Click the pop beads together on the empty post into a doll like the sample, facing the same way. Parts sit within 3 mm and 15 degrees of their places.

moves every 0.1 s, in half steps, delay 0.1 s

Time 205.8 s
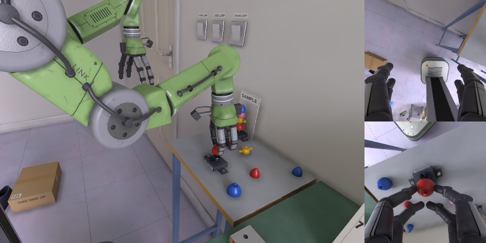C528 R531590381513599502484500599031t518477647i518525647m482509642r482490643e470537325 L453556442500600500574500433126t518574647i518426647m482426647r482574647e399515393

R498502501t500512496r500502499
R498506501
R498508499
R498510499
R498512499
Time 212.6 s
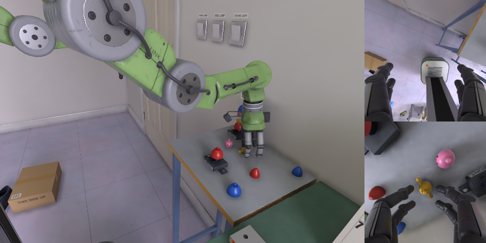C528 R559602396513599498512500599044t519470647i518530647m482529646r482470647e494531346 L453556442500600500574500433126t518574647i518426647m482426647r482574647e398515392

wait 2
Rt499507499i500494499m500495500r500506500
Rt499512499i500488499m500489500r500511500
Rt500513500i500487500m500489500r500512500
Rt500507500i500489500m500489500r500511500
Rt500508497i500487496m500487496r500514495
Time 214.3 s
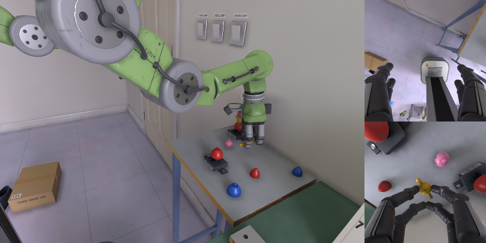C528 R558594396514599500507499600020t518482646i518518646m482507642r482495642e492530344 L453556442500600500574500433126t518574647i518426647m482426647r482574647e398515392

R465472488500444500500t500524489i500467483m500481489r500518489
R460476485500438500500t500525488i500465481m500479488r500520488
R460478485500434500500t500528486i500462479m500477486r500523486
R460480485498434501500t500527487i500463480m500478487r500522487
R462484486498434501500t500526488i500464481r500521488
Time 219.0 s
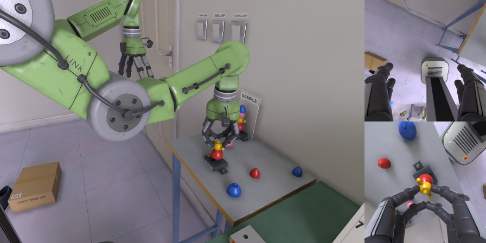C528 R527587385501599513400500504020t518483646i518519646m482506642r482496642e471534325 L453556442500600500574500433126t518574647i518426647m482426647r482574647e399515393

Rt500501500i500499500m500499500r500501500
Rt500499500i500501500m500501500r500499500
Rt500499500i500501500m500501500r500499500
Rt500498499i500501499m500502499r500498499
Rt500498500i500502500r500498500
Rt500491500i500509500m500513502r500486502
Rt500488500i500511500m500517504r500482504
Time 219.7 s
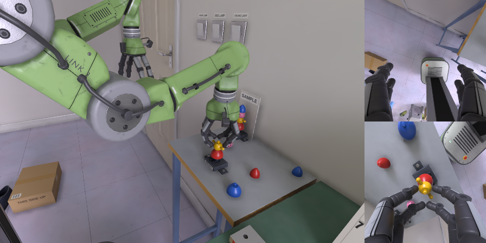C528 R527587385501599514400500504027t518479647i518522646m482509642r482492642e470534325 L453556442500600500574500433126t518574647i518426647m482426647r482574647e399515392

Rt500492500i500507500m500516504r500482503
Rt500498500i500501500m500511502
Rr500494501
Rr500497501
R498492499
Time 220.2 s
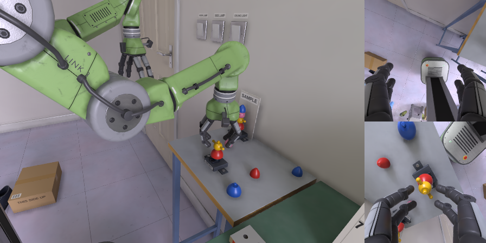C528 R527587385501599514400500504043t518471647i518529647m482528646r482473646e470534325 L453556442500600500574500433126t518574647i518426647m482426647r482574647e399515392

R498480499
R501474504r500499500
R505476509
R516482525
R526488546500498500500m500501500
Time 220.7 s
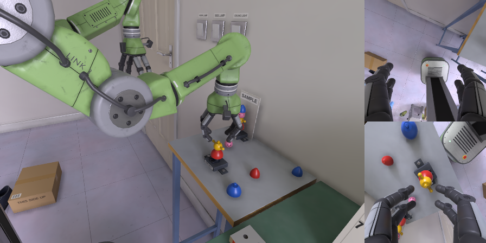C528 R528582387501599514400500504042t518471647i518529647m482528646r482471647e471532326 L453556442500600500574500433126t518574647i518426647m482426647r482574647e399515392

R536498564
R543506575500498500500 L500500500
R540514571
R535520560502498499500
R526526546
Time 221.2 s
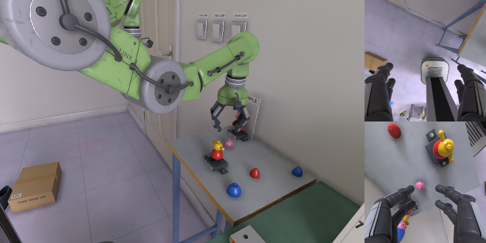C528 R539584405500599513400499503042t518471647i518529647m482529646r482471647e484529340 L453556443500600500574500433126t518574647i518426647m482426647r482574647e399515392

R517530528
R508526514
R502520506
R500512500
hold
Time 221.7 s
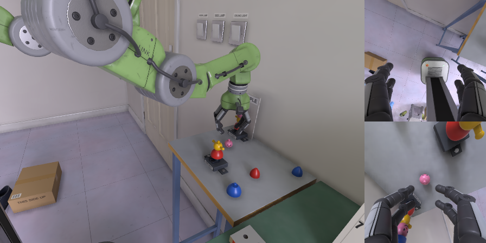C528 R542591411500599513400499502042t518471647i518529647m482529646r482471647e490528347 L453556442500600500574500433126t518574647i518426647m482426647r482574647e398515392

hold
hold
R498510499
R498522499
R498530499
R499534498
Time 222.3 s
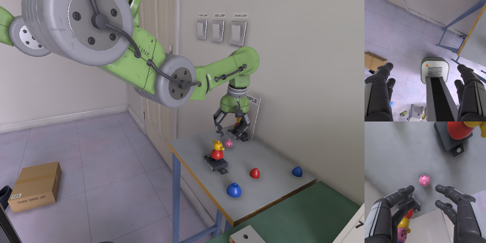C528 R542594411500599514400500502042t518471647i518529647m482529646r482471647e489529346 L453556442500600500574500433126t518574647i518426647m482426647r482574647e399515392

R499530498
R499522498
R498516499
R498508499
hold
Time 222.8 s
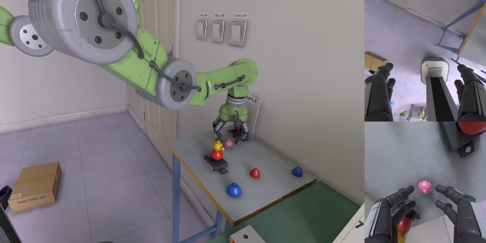C528 R542601411500599514400500502042t518471647i518529647m482529646r482471647e490530347 L453556442500600500574500433126t518574647i518426647m482426647r482574647e399515392

R499500498
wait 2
Rt500503500i500497500m500498500r500503500
Rt500509500i500492500m500492500r500508500
Rt500512500i500488500m500489500r500512500
Rt500512500i500488500m500489500r500512500
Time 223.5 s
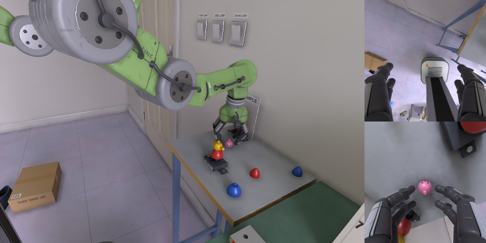C528 R542602411500599514400500502036t518474647i518526647m482527646r482473647e490530347 L453556442500600500574500433126t518574647i518426647m482426647r482574647e399515392

Rt500505500i500495500m500496500r500505500
Rt500500499i500501499m500496500r500505500
R498500499500498500500t500509497i500488496m500492498r500508497
Rt500521491i500470487m500475489r500525488
Rt500531484i500457476m500463478r500537477
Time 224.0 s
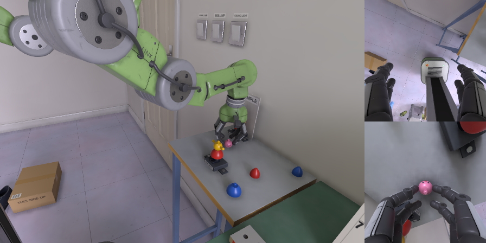C528 R542602411500599514400500501025t518480647i518521647m482516646r482486646e490530347 L453556442500600500574500433126t518574647i518426647m482426647r482574647e399515392

Rt500533482i500455472m500468478r500532478
R499496498t500530484i500458476m500474484r500525484
R499484498t500528486i500460478m500477486r500522486
R499470498500502500500t500526487i500462480m500479487r500521487
R496452495500508500500t500525488i500463481m500480488r500519488
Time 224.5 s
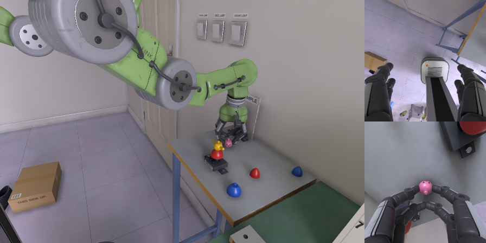C528 R542601411500599514400500501021t518483646i518520647m482506642r482496641e490530347 L453556442500600500574500433126t518574647i518426647m482426647r482574647e399515392

R493440490500516500500i500464482m500481489r500519489
R488436474500534500500t500524489i500465483m500481490r500518490
R482440460500550500500m500482490
R477448451500560500500i500466483r500517490
R475456445498564501500
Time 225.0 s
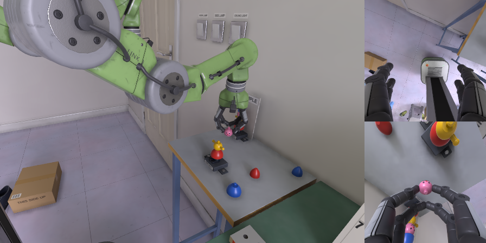C528 R540586406504599514403500525021t518483646i518520647m482506642r482496642e485530341 L453556443500600500574500433126t518574647i518426647m482426647r482574647e399515392

R476464442499562502500t500523490i500467484m500483491r500517491
R475472445499558502500
R476478447498552501500t500522490r500516491
R478484448498544501500i500468485m500484491
R480492454498532501500t500522491m500484492r500515492
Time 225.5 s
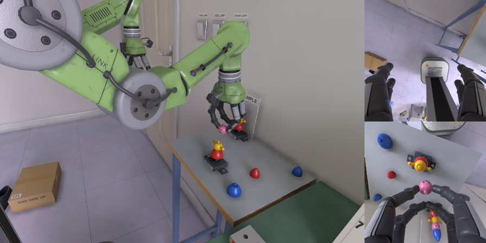C528 R534576391511599510431500572021t519483647i518520647m482506642r482496642e475533331 L453556442500600500574500433126t518574647i518426647m482426647r482574647e399515393

R483498463498520501500t500521491i500469486m500485492
R489506476499510502500
R495510489501504502500r500514493
R499506496500502500500t500520491i500470487m500486493r500513493
Ri500471487m500487493
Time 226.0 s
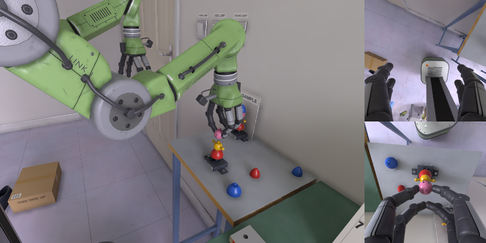C528 R531577383511599508445500583021t519482647i518520647m482506642r482496642e471534326 L453556442500600500574500433126t518574647i518426647m482426647r482574647e399515393

hold
Rt500520492r500512494
R498500499500498500500
R498504499500494500500
R498508501500490500500
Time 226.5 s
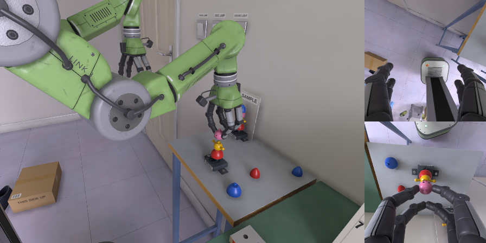C528 R531577383511599508444500583021t519482647i518520647m482506642r482496642e471534326 L453556442500600500574500433126t518574647i518426647m482426647r482574647e399515392

R498508501500492500500t500519492i500472488m500488494r500511494
R498510499i500473489m500489495
R498510499t500518493i500474489r500510495
R498510499m500490495
R498508499
